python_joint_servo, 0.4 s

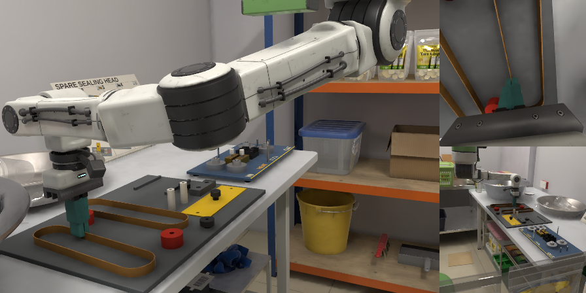R joints -74 77 91 80 -77 -87 -2, 789 267 31, 0 0 -100, 8 100 0, 0. Torso joints 317. Base. Camera 206 779 348, 46 -86 -23, -88 -47 -4
arm.servo_j([-1.286, 1.338, 1.586, 1.404, -1.341, -1.520, -0.043])
arm.gripper.move(0.000)
torso.move(0.317)
base.move(0.000, 0.000, 0.000)

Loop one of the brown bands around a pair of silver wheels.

arm.servo_j([-1.268, 1.390, 1.566, 1.588, -1.386, -1.580, -0.116])
